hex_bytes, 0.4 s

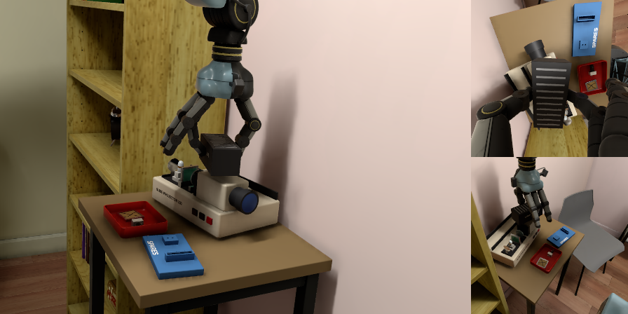R -9 263 1027, 1 100 0, -97 1 -24, 51, tips 0 -38 175, 30 109 169, 0 36 178, -30 108 169. Camera 1261, 2 27 96, 100 -9 0

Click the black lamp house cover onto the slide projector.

4F09487EB7F08144EBC308008008008007AD8358008008008007AF835
